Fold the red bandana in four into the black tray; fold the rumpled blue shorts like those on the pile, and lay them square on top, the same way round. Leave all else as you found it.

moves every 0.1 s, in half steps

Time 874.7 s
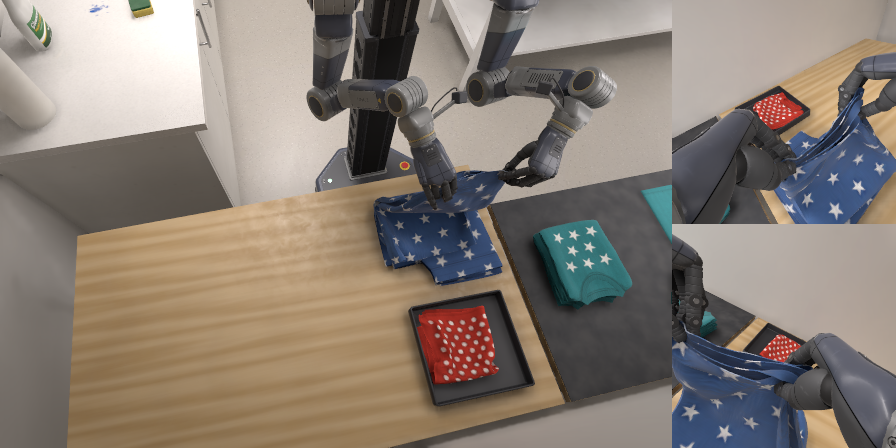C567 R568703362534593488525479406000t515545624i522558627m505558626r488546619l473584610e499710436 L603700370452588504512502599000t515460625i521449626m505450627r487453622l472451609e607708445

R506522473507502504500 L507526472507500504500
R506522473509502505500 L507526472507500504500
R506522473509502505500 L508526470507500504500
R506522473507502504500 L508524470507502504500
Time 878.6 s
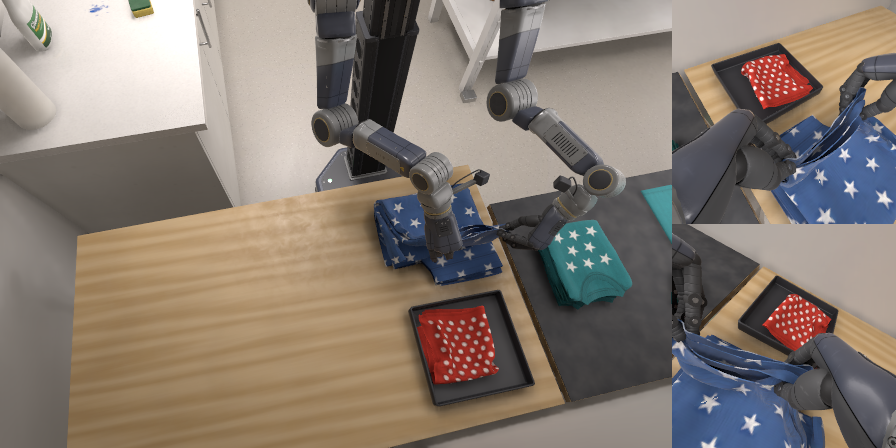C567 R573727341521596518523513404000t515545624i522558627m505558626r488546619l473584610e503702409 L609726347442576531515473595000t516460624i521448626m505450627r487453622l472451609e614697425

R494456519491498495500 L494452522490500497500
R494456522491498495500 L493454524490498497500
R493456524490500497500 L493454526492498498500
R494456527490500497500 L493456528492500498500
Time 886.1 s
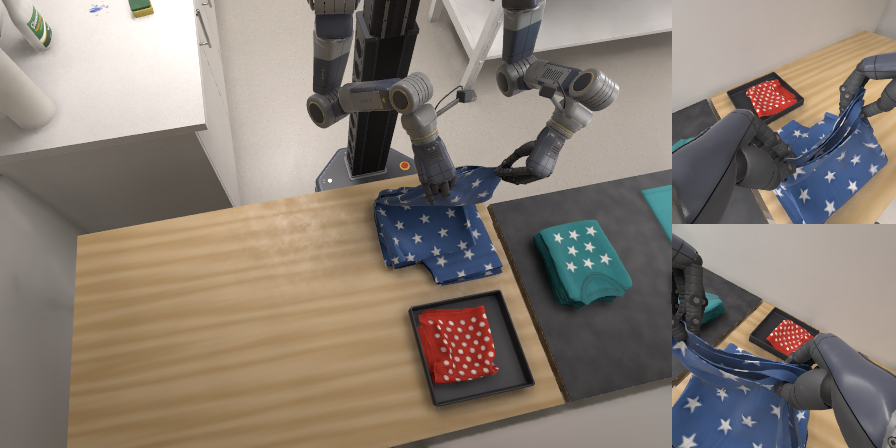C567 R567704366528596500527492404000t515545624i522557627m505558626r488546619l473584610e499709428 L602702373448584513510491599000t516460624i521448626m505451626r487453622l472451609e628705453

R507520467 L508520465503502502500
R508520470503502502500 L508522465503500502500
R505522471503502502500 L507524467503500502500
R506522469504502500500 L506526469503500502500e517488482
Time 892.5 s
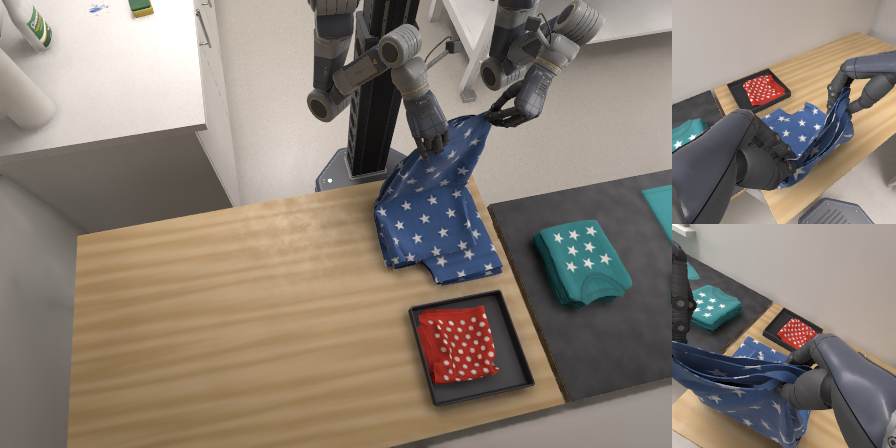C567 R563694390530595502531492405000t515545624i522557627m505558626r488546619l473584610e499710436 L595688405449585511505491599000t515460624i521448626m505451626r487453622l472451609e618709463

R496514495 L502532492
R497516485 L506532473500502500500
R500514479 L509526464
R504510477497500501500 L510518462497500501500
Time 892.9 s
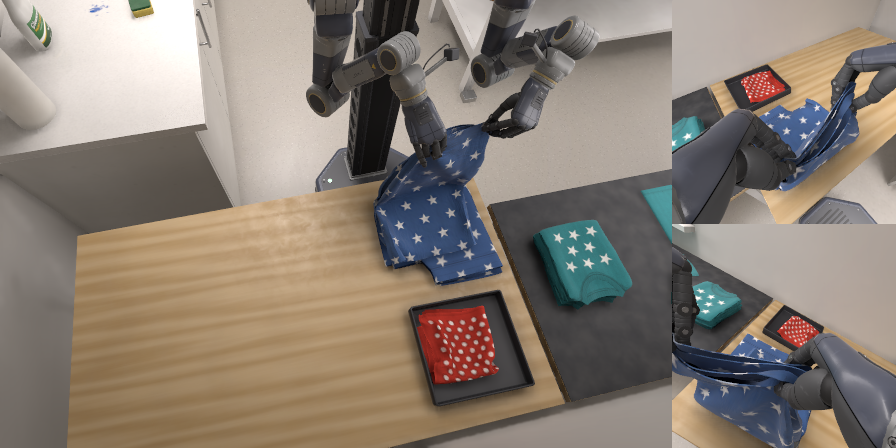C567 R563697388530595502531493405000t515545624i522557627m505558626r488546619l473584610e498711439 L596694401449585512506490599000t515460624i521448626m505451626r487453622l472451609e614710465

R505508475495500502500 L511512460495500502500
R506508473495502502500 L509508459495502502500
R507508472495502502500 L509506459496502503500
R505510471496502503500 L509510459496502503500
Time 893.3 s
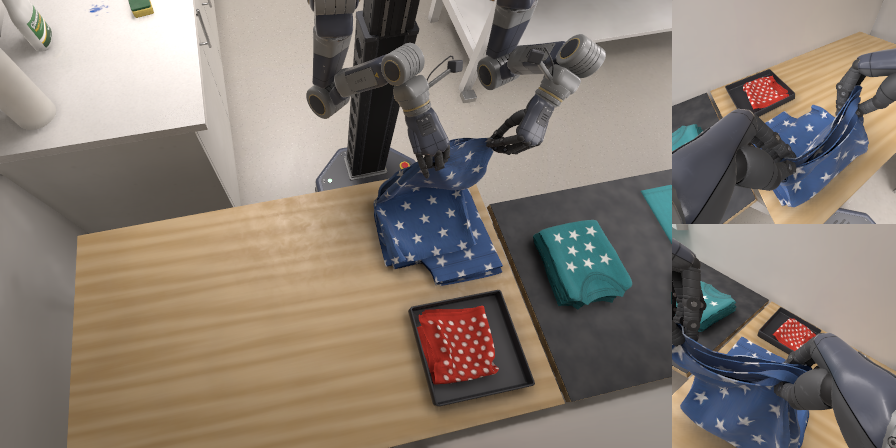C567 R564699381528596499530490405000t515545624i522557627m505558626r488546619l473584610e499711438 L598697391447584510508493599000t515460624i521448626m505451626r487453622l472451609e618709462

R506512469 L509512459
R507516467500502500500 L511514460499502502500e526492487
R507518467500504500500 L510518462e526492487
R507518467502504501500 L509522464502502501500
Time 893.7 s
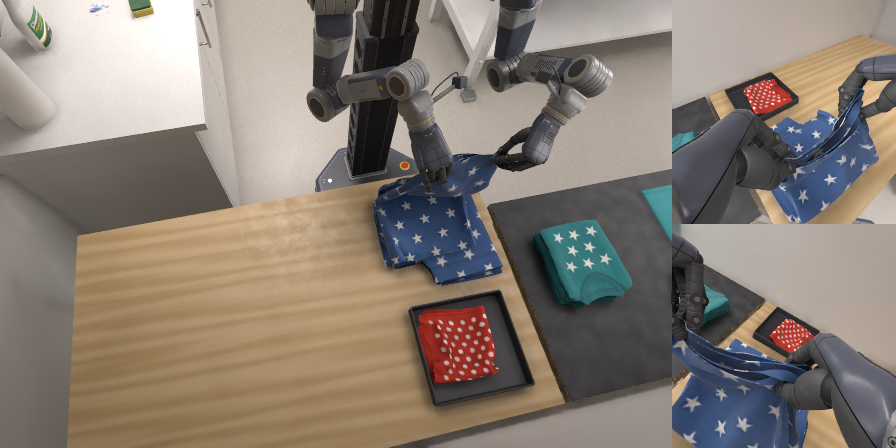C567 R566702374527596498529490405000t515545624i522557627m505558626r488546619l473584610e499710434 L601700382446584511509493599000t515460624i521448626m505451626r487453622l472451609e624708459

R507520467502504501500 L507522463
R508522465502502501500 L507524463502502501500
R507524467503502502500 L508526465502502501500
R507524467504502500500 L508526465503502502500
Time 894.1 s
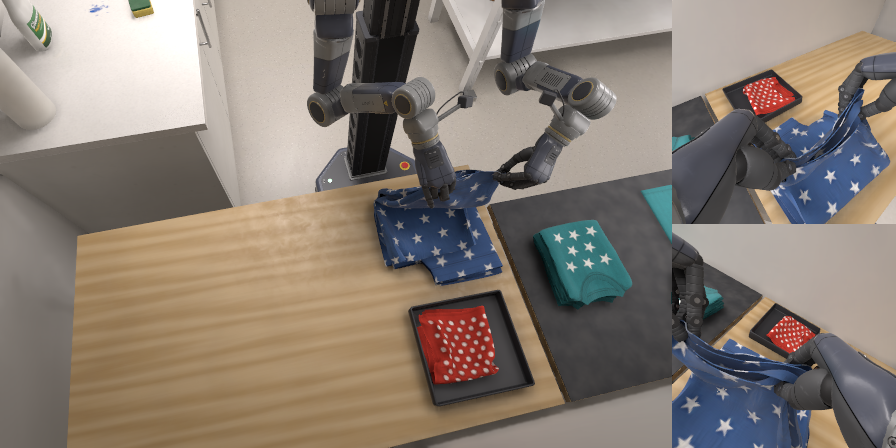C567 R568708366526597500526493404000t515545624i522557627m505558626r488546619l473584610e499710430 L603706373446583514512491599000t515460624i521448626m505451626r487453622l472451609e627706455

R506526469504502500500 L507526467504500500500
R505528471504502500500 L509528468504500500500
R507528472506502501500e497494473 L508532470506502501500
R507530472508502502500 L506532469508500502500
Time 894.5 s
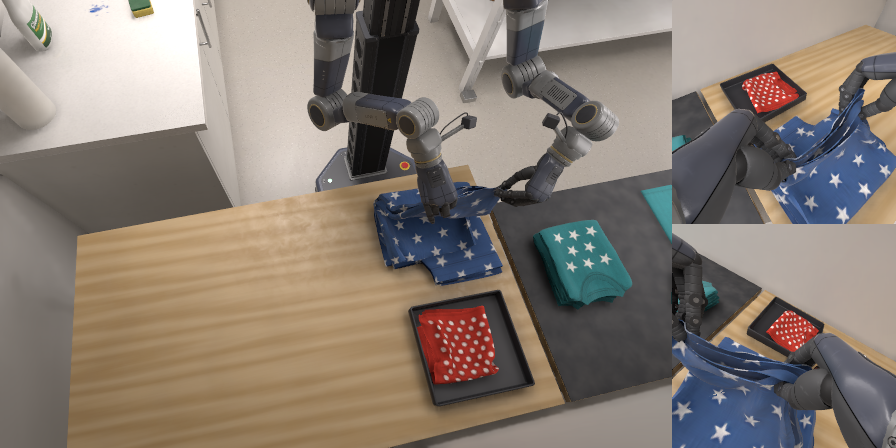C567 R570715359525597504525498403000t515545624i522557627m505558626r488546619l473584610e499709425 L605713366445582518513487598000t515460624i521448626m505451626r487453622l472451609e631704450

R505532471508502502500 L506532469508500502500
R507530472508500502500 L508532470508500502500
R507530472508500502500 L508532470508500502500
R507530472508502502500 L505532471508502502500
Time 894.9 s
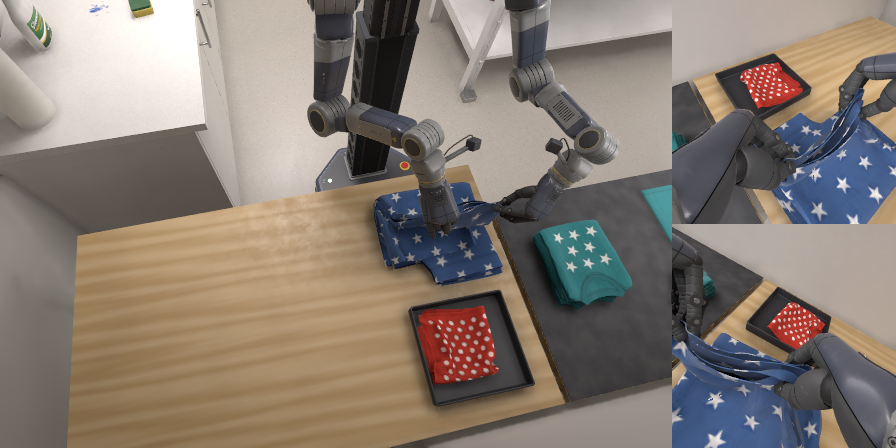C567 R571722352523597511525505403000t515545624i522557627m505558626r488546619l473584610e500707419 L606720359443579524514480597000t515460624i521448626m505451626r487453622l472451609e633701445

R507530472510502503500 L505532471508502502500
R507530472510500503500 L508532470511500501500
R504530472511502501500 L508532470511500501500
R504530472512502502500 L508532470512500502500
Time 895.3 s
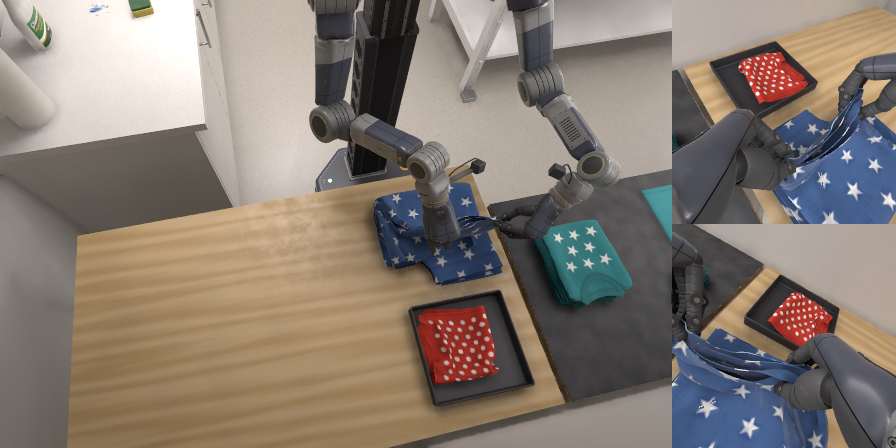C567 R573729346521596518523513404000t515545624i522557627m505558626r488546619l473584610e502704413 L608728352442576531515473595000t516460624i521448626m505450627r487453622l472451609e636697437

R506530473512502502500 L507532472512500502500
R507526476510500503500 L505530475510500503500
R505522480508500502500 L505524480508500502500
R502516488506502501500 L502516488506500501500
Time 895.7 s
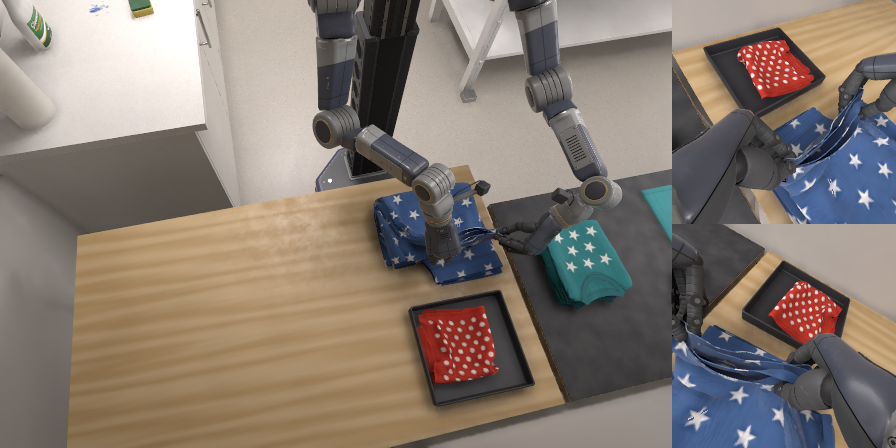C567 R574735340519595526523522405000t515545624i522557627m505558626r488546619l473584610e504701406 L610734346441571537516465592000t516460624i521448626m505450627r487453622l472451609e636691428

R501510494504502500500 L499510493504500500500
R499504497502500501500 L499504497
hold
R499498502
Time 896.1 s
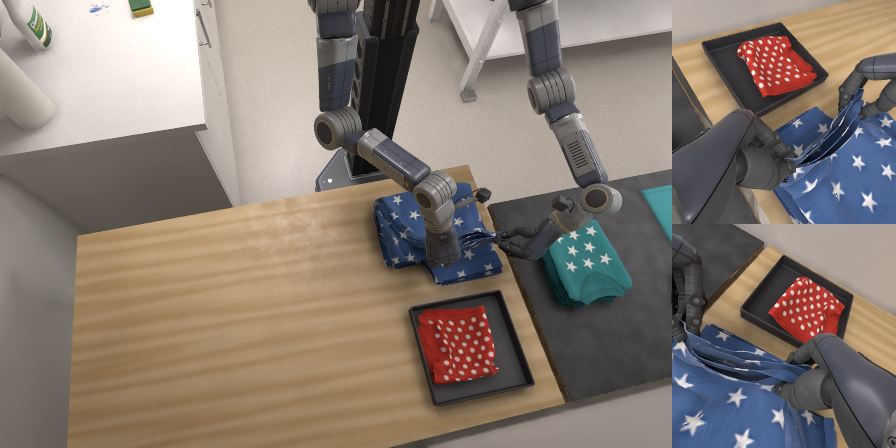C567 R574737339519594528522524405000t515545624i522557627m505558626r488546619l473584610e505700405 L610736345440570539517463592000t516460624i521448626m505450627r487453622l472451609e636690426

hold
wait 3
R499502502 L500502500
R499504497503500499500 L501506498
R500508496506500501500 L500508496
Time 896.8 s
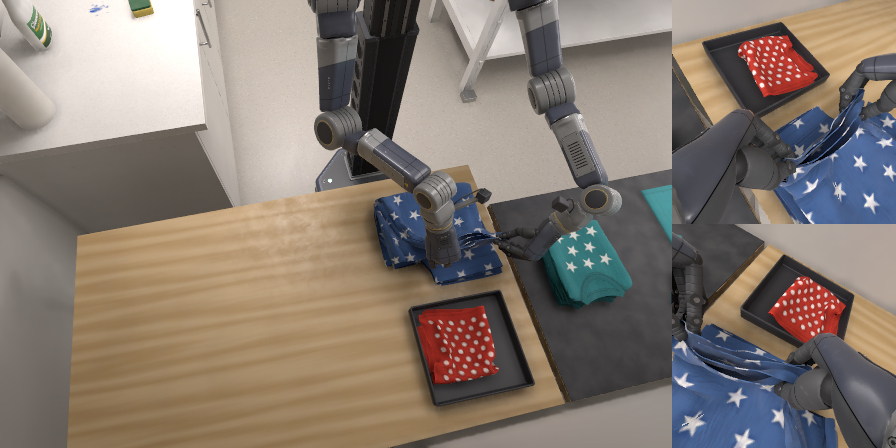C567 R575738339519594529522525406000t515545624i522557627m505558626r488546619l473584610e505700404 L610737344440570539516463592000t516460624i521448626m505450627r487453622l472451609e636689425

R502512492507500504500 L500512496499500502500
R501516489507500504500 L502518492
R500518488508500502500 L501520489501500503500
R502518488510500503500 L501520489501500503500
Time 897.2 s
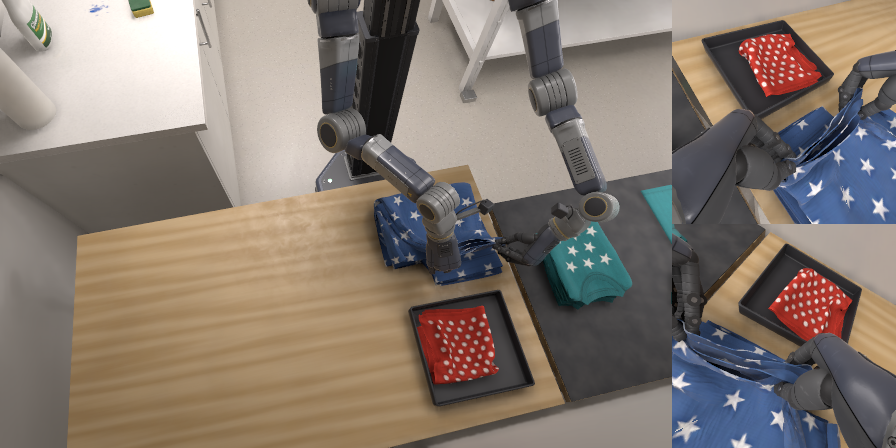C567 R575741337516592534521531407000t515545624i522557627m505558626r488546619l473584610e507697401 L611741342439569539517463592000t516460624i521448626m505450627r487453622l472451609e635687422

R502518488510500503500 L500520491499500502500
R501516489508500502500 L502518492
R499512493506500501500 L501514494499500502500
R500508496503500502500 L502510497
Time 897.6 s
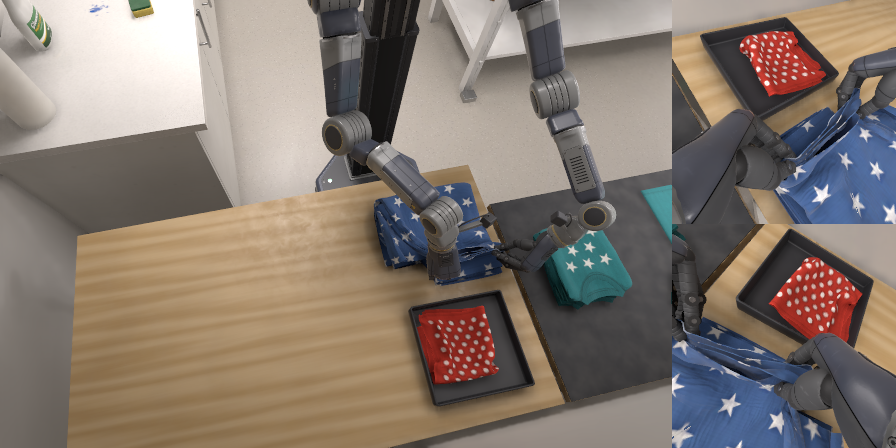C567 R576745334514590541521538410000t515545624i522557627m505558626r488546619l473584610e510694396 L611745340438568539518464592000t516460624i521448626m505450627r487453622l472451609e633684418

R500504496502500501500 L498504499
R500502500 L499500502
R499500502 L498500503
hold
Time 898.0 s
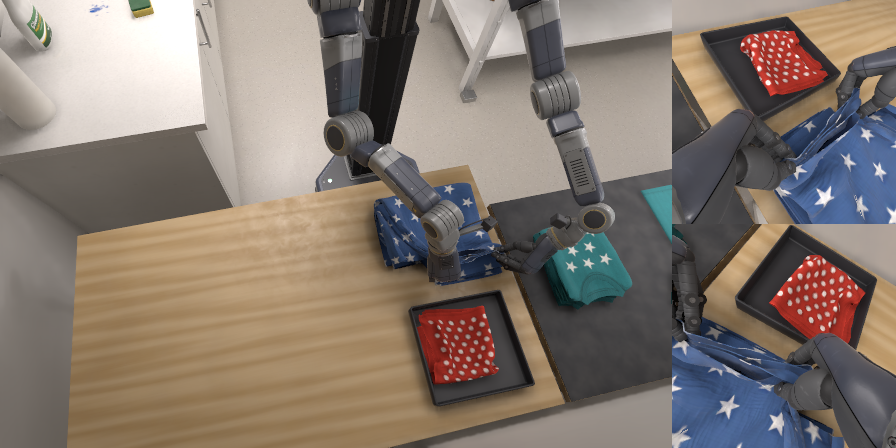C567 R576746334514590542520539410000t515545624i522557627m505558626r488546619l473584610e511693396 L611746339438568539518464592000t516460624i521448626m505450627r487453622l472451609e632683416

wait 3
Rt506536477i497473487 Lt505460477i497526487m501514492
Rt503520489i498486494m499498497r499511503l500502500 Lt503476489i499512495m499501497r499489502l497490503
Rt500485501i499513500m499518500r498531505l500504500 Lt500511501i500483502m499475502r498475503l496472503
Rt501462502i499527500m499531500r498540502l500508498 Lt499537500i500462500m500465500r499461500l499463499
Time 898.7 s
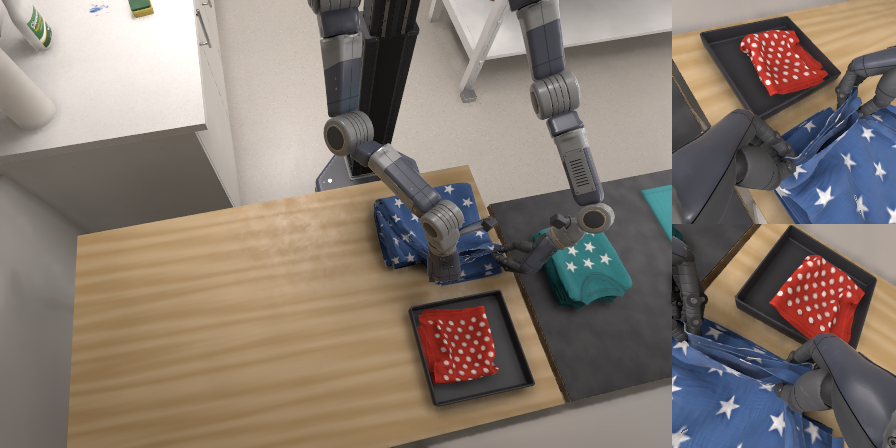C567 R576746333514590542520538410002t514544623i522560627m504562625r487560623l472587610e511693396 L611746339438568539518464592000t516459624i523445627m503443627r486441624l469438613e632683416

Rt501454501i499533498m500528500r499530499 Lt500542500i499461498m501465498r500472499l503474497
Rt500469499m500517499r500515498 Li499477497r502486498l502485496
Rt500488498i500509498r501507499l500502499 Lt500510499m501491499r502491498l502491497
Rr502504499 Lr501494499
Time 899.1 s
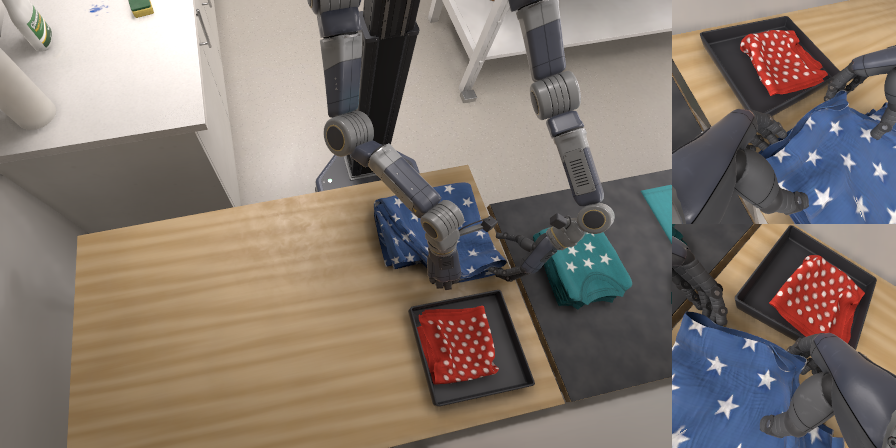C567 R576746333514590542520538410076t515501624i521592625m504591625r486590622l473591608e511693396 L611746339438568539518464592076t515499624i521408625m504409625r487412622l471409609e632683416

hold
Rt500501500 Lt500499500
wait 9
R497496501 L499496502
R498494499 L499492502
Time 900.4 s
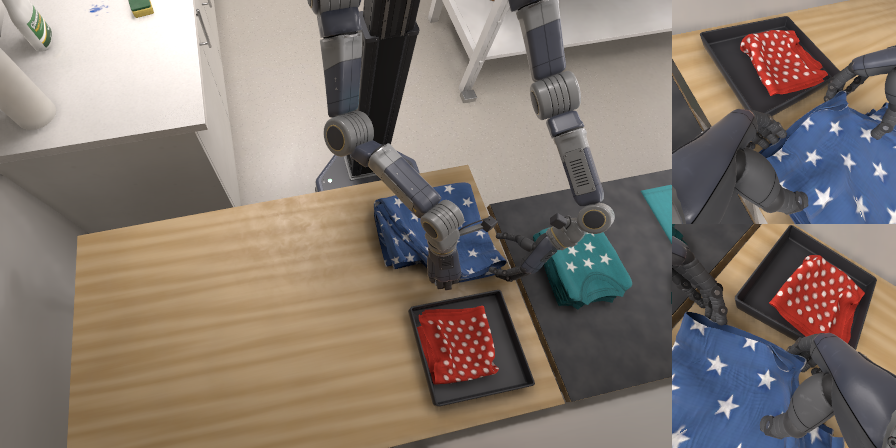C567 R576746333514590542520538410075t515502624i521592625m504592625r488593621l473590609e511693396 L611746339438568539518464592075t515498624i521408625m504408626r488408622l472406607e632683416

R499492497 L500490500
R500490496 L502490501
R498486495 L501486498
R498482495 L503482499
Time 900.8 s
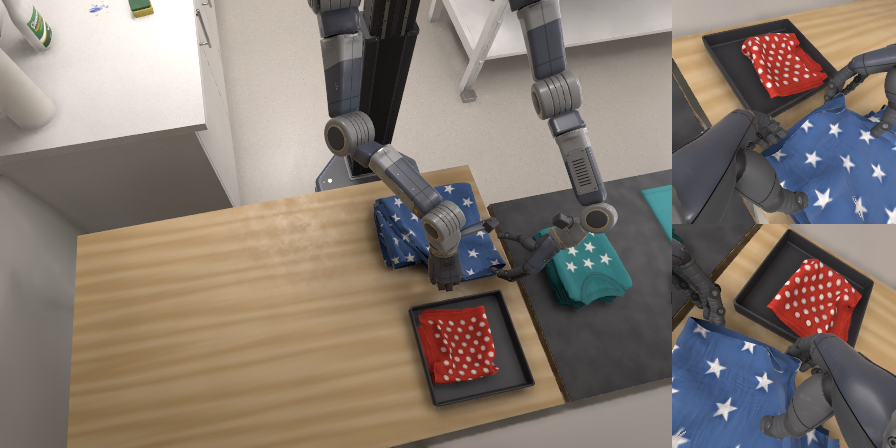C567 R576744332514590542520538410075t515502624i521592625m504592625r488593621l473590609e511692394 L612744338438568539518464592075t515498624i521408625m504408626r488408622l472406607e633682416

R496478495 L503476499
R496474495 L503472499
R495470497 L503468502
R495464497 L503464504
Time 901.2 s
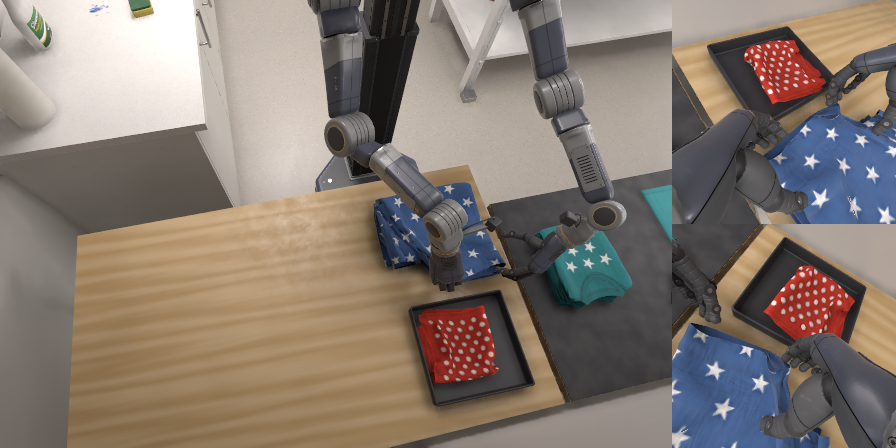C567 R575739331514590541520538410075t515502624i521592625m504592625r488593621l473590609e511691393 L613738337438568539518464592075t515498624i521408625m504408626r488408622l472406607e634682417

R494460499 L503460504e514492503
R496458500 L501458503
R496460503 L501458503
R498460503e497486485 L501460503
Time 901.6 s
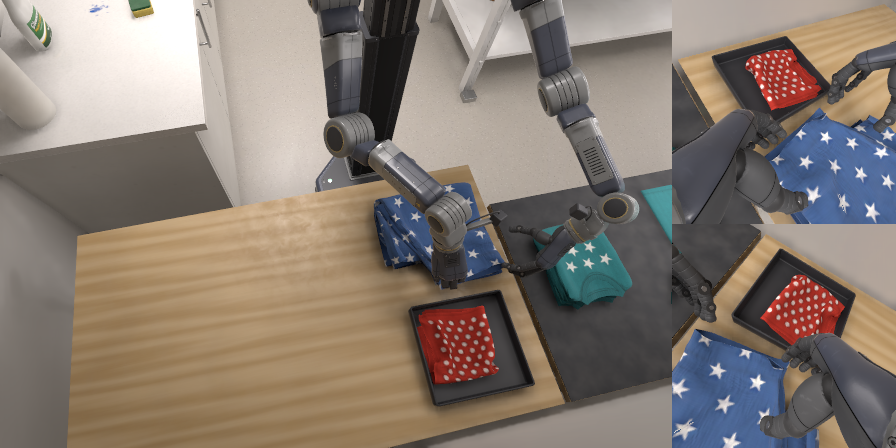C567 R575730330514590541520538410075t515502624i521592625m504592625r488593621l473590609e511689391 L614730338438568539518464592075t515498624i521408625m504408626r488408622l472406607e637682418

R499466502 L499466502
R497476501 L498474503
R497486501 L498486503
L498494503
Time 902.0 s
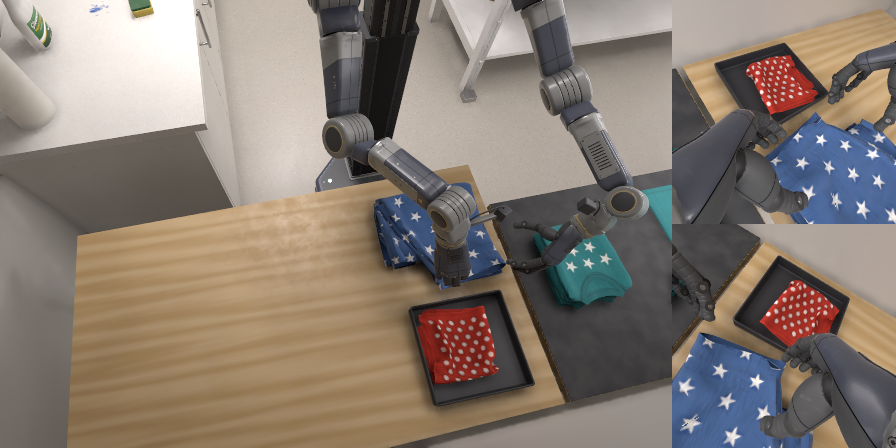C567 R574725330514590541520538410075t515502624i521592625m504592625r488593621l473590609e510687390 L614725337438568539518464592075t515498624i521408625m504408626r488408622l472406607e638681419

hold
hold
R490496506t500497500i500502500m500503500r500502500l499506498 L500496509498500499500t500504500i500496500m500496500r500496500l500497499
R478492511496500500500t500489500i500511500m500511500r500508500l499512495 L501492514496500500500t500512500i500491501m500488500r500490500l500492496
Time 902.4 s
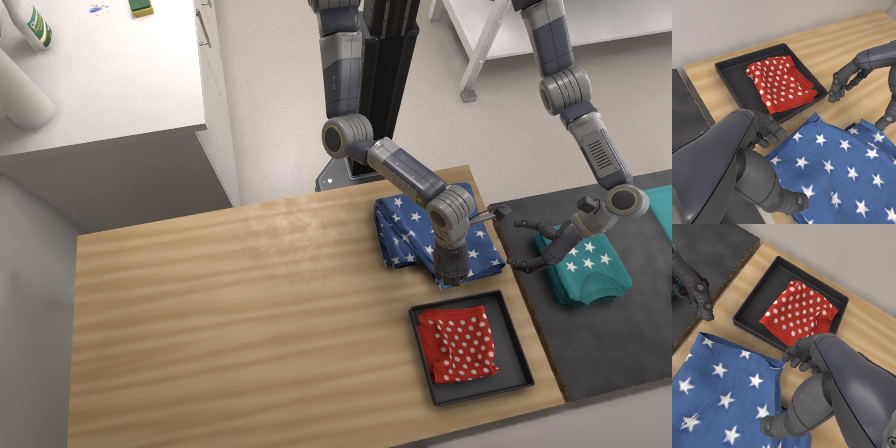C567 R573724330514590541520538410079t515500624i521594625m504594625r488594621l473593608e510688390 L614724338438569538518465592081t515501624i521405625m504405626r488405622l472405607e638682419

R462488515492498498500t500486499i500511500m500514500r500513500 L503486523492498498500t500513499i500491500m500487500r500487500l500492496
R448484519490498497500l500508496 L504482530490498494500i500492498r500490500l500493496
R434480523486498497500i500504499r500506500 L506478538488498493500l500495497
R428478526486498497500 L508476543486496492500
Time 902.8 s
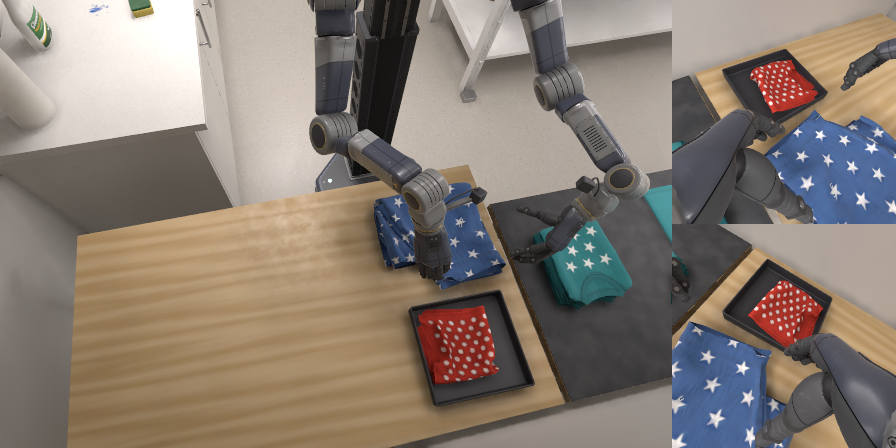C567 R561721334516593533522529407096t515488623i521605624m504606625r488607621l472604603e502694397 L616721345441574531515472595096t515512623i521399626m504394626r488393622l473399604e640688428

R425478527486496497500l500501499 L509474546486496492500
R424478526484496496500 L507474545486496492500
R424478526484498496500 L508474543486496492500
R424478526486498497500 L510474544486496492500
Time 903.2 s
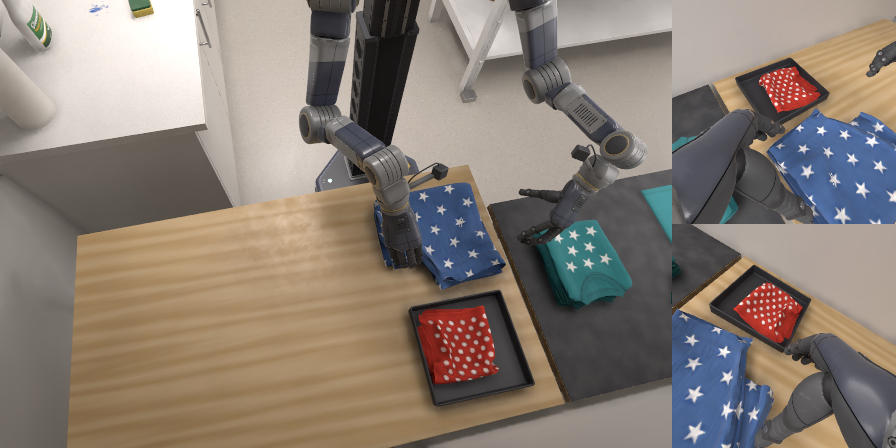C567 R545716339518596521525517405096t515487623i521606624m504606625r488607621l473601604e494702409 L618715354445581520509482598096t515512623i521399626m504394626r488393622l473398604e639696440

R424478526486496497500 L510476544487496490500e496522544
R424478526484496496500 L508476543487494490500
R425478527484498496500 L508476543487494490500
R426476525487498495500 L510474544487494490500
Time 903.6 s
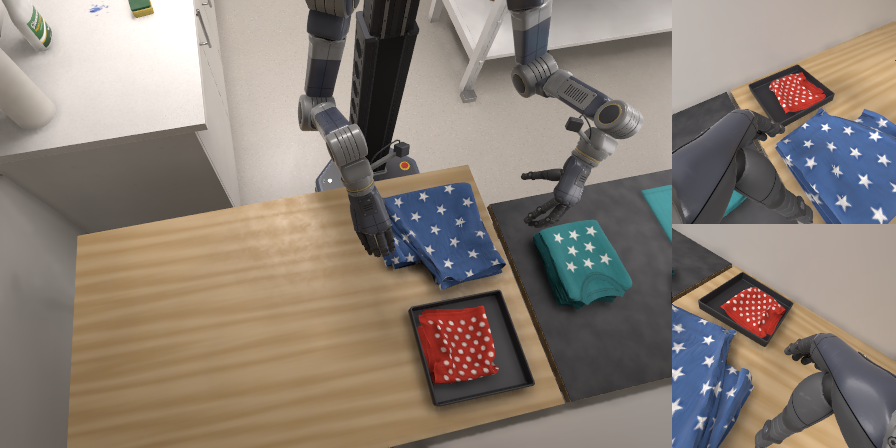C567 R528711344521597510527504404096t515487623i521606624m504606625r488607621l473601604e491707421 L620710363450586509504492600096t515512623i521399626m504394626r488393622l473398604e636701450

R425476524487496495500 L510476544487494490500
R424478526484496496500 L510476544487494490500
R424480526484498496500 L508476543487494490500
R426478525485498494500 L508476543488494489500
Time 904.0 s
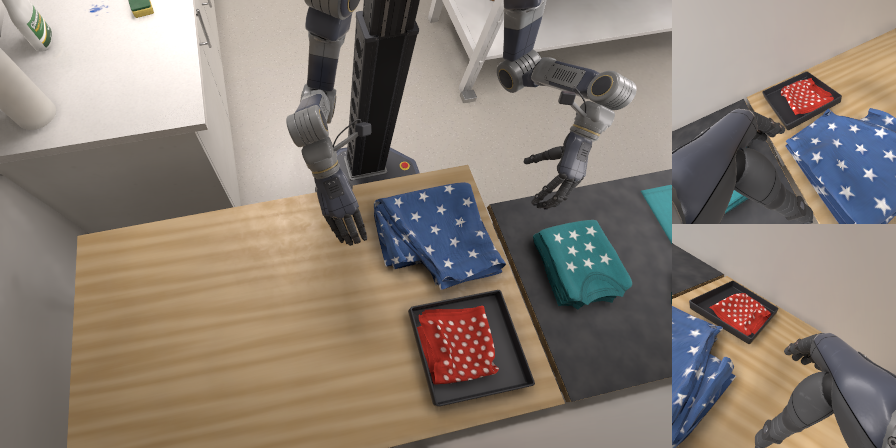C567 R512706349525597499529491405096t515487623i521606624m504606625r488607621l473601604e492709431 L623705372457590497498502600096t515512623i521399626m504394626r488393622l473398604e630706458

R434480523487496495500 L508480539490496490500
R445484520490498497500 L506482533492496493500
R460490514494498499500 L505488524494496494500
R475492509496498500500 L503492515496498495500
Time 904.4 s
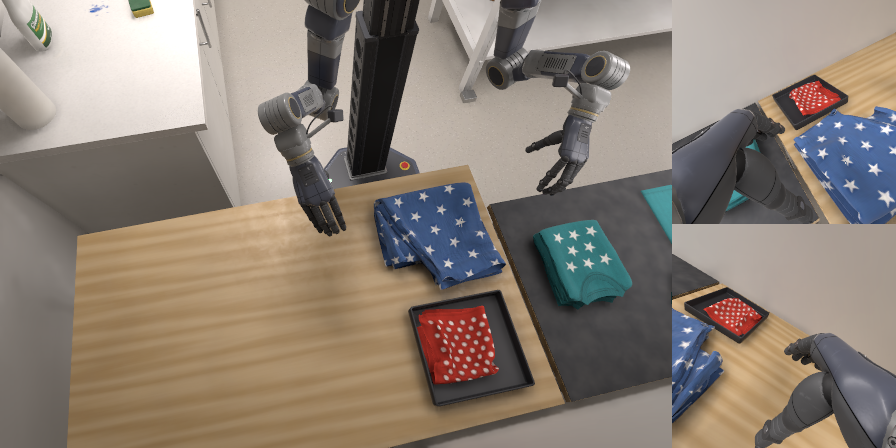C567 R501703352527596492531484406096t515487623i521606624m504606625r488607621l473601604e492710434 L624702377463592490495509600096t515512623i521399626m504394626r488393622l473398604e624708463

R485496506498500499500
L500498504
hold
hold
B499500500
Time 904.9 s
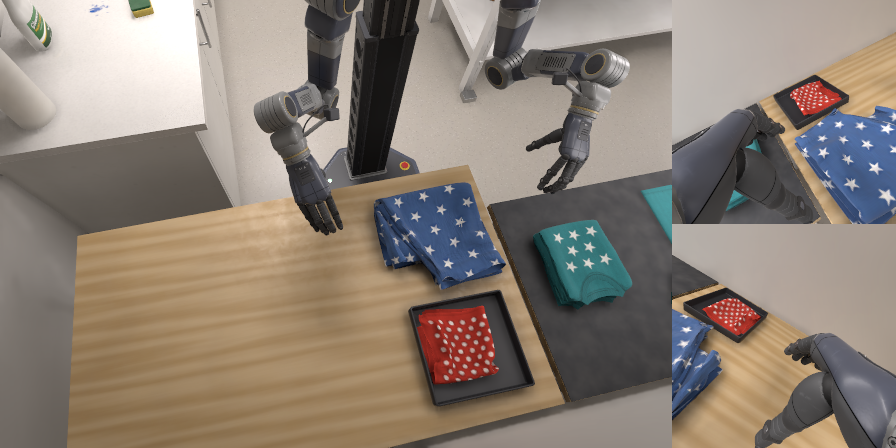C567 R500703352528596492530483406096t515487623i521606624m504606625r488607621l473601604e492710434 L624702378463592490495509599096t515512623i521399626m504394626r488393622l473398604e623708463

B491500500
R501498503 B477500500
B461500500
B450500500
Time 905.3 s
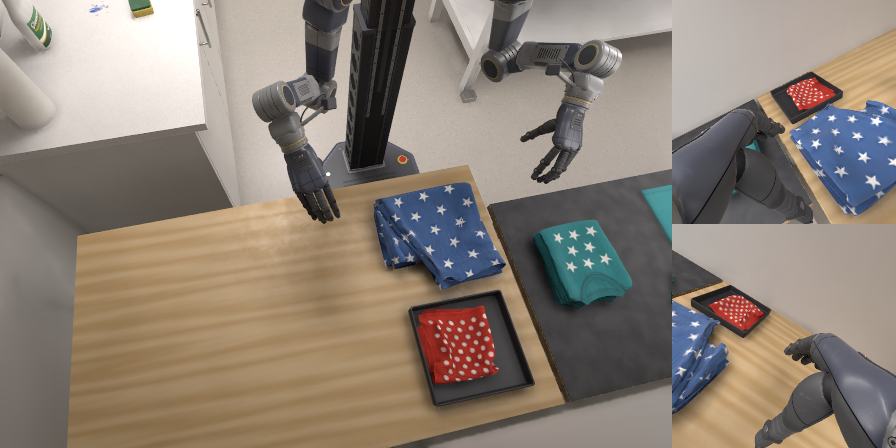C567 R498703363528596493531484406096t515487623i521606624m504606625r488607621l473601604e490710443 L622702389463592491495508600096t515512623i521399626m504394626r488393622l473398604e621708472

B446500500
B448500500
R502504492500500500500 B457500500
B470500500
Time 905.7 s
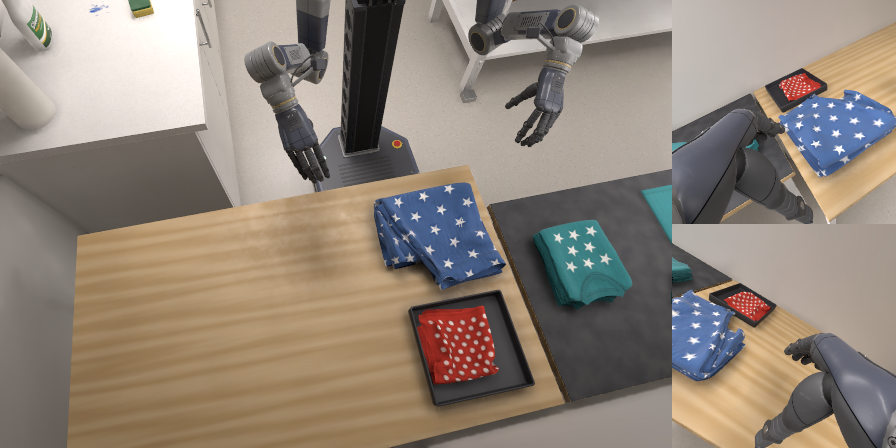C567 R492702386528596491530482406096t515487623i521606624m504606625r488607621l473601604e485710465 L616701412463592489495510599096t515512623i521399626m504394626r488393622l473398604e616708494

B487500500
hold
R502502492
hold
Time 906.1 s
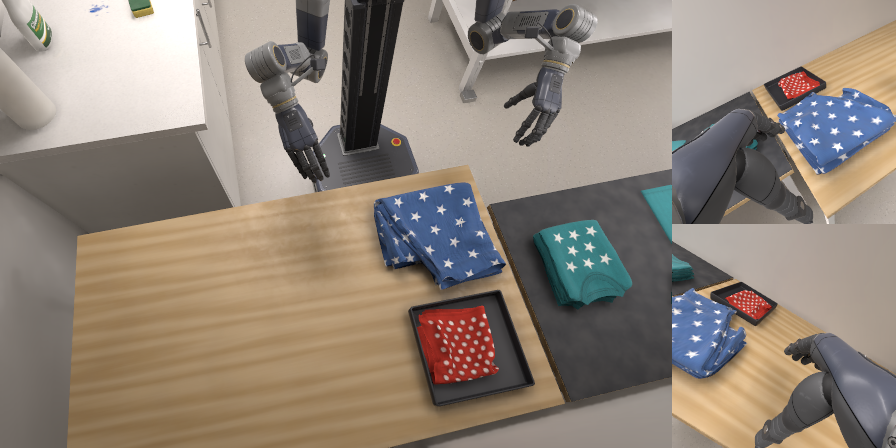C567 R493703385528596492531483406096t515487623i521606624m504606625r488607621l473601604e484710468 L616702411463592490495509600096t515512623i521399626m504394626r488393622l473398604e616708497

hold
hold
hold
R499500502
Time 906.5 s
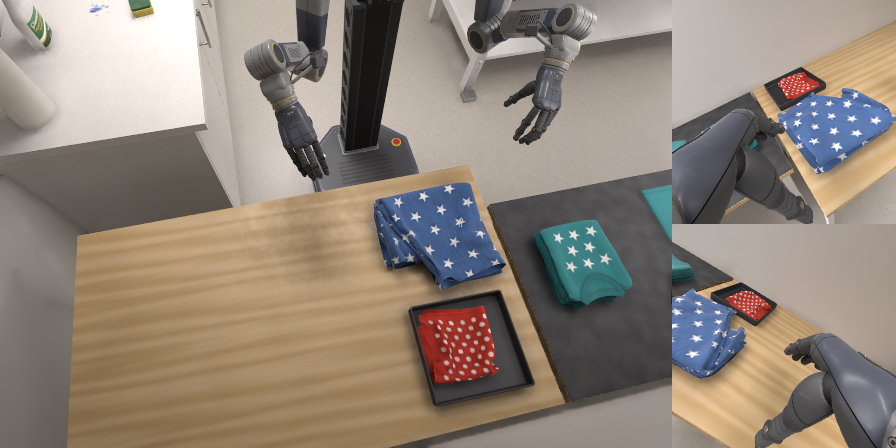C567 R492703386528596492530483406096t515487623i521606624m504606625r488607621l473601604e485710468 L616701412463592490495509599096t515512623i521399626m504394626r488393622l473398604e615708497

hold
hold
hold
hold
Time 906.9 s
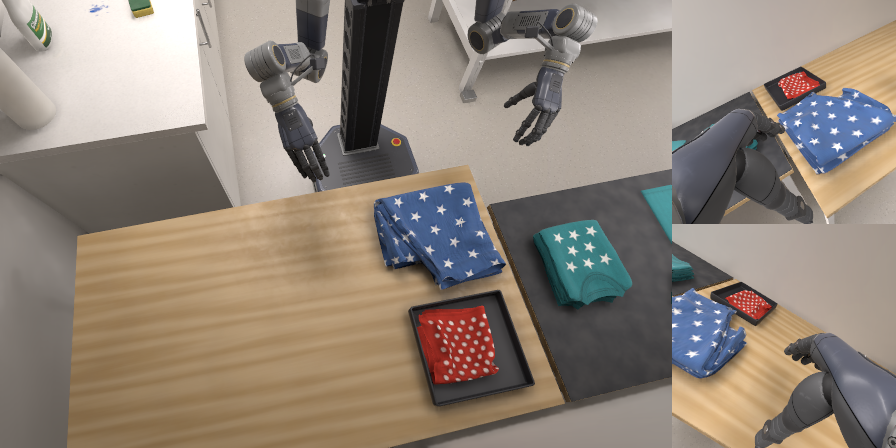C567 R492703386528596492530483406096t515487623i521606624m504606625r488607621l473601604e484710468 L616702412463592490495509599096t515512623i521399626m504394626r488393622l473398604e615708497

hold
hold
hold
hold
hold
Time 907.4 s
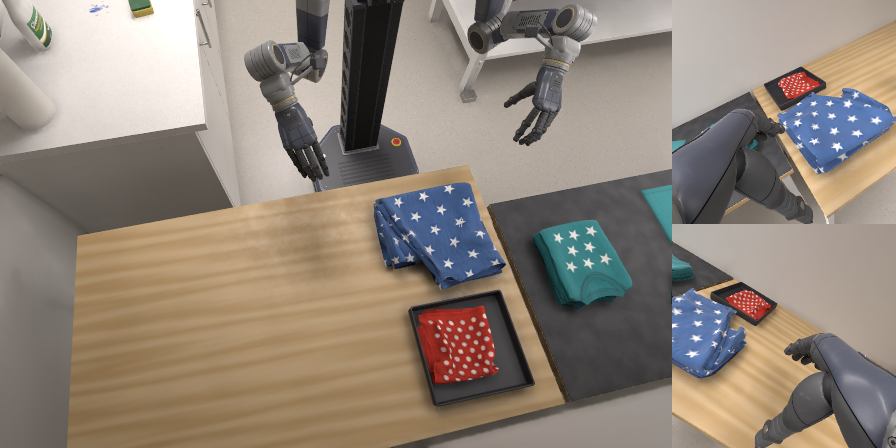C567 R492703386528596492530483406096t515487623i521606624m504606625r488607621l473601604e485710468 L616702412463592490495509599096t515512623i521399626m504394626r488393622l473398604e615708497

hold
hold
hold
hold
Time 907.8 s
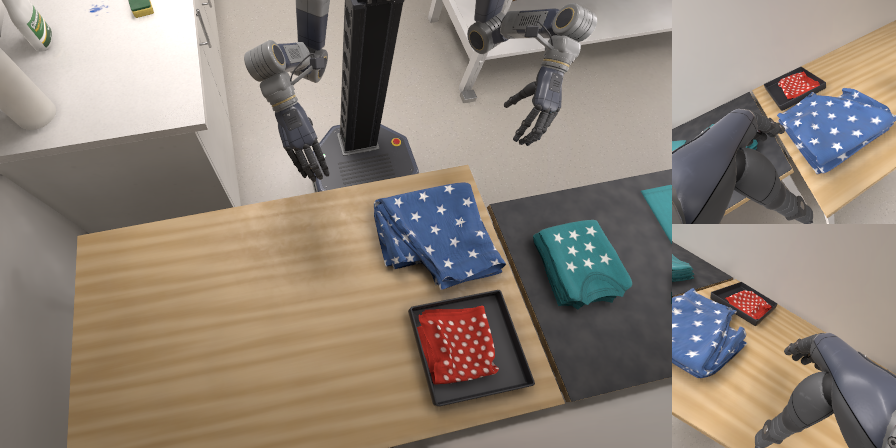C567 R492703386528596492530483406096t515487623i521606624m504606625r488607621l473601604e485710468 L616702412463592490495509599096t515512623i521399626m504394626r488393622l473398604e615708497

hold
hold
hold
hold
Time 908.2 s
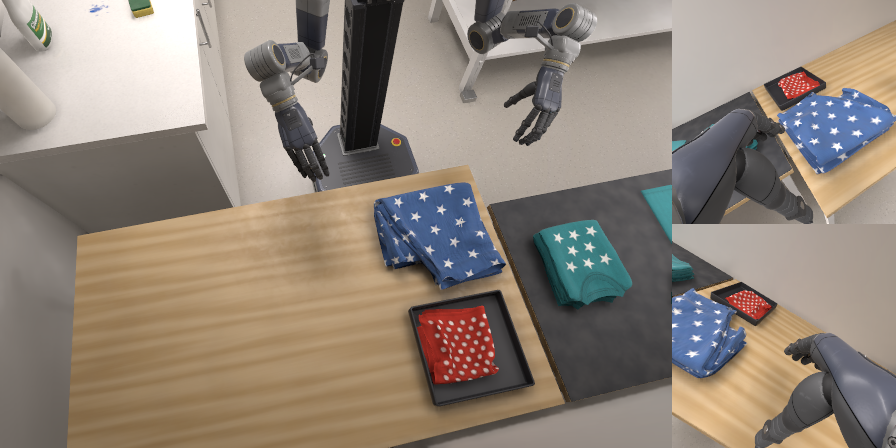C567 R492703386528596492530483406096t515487623i521606624m504606625r488607621l473601604e485710468 L616702412463592490495509599096t515512623i521399626m504394626r488393622l473398604e615708497

done
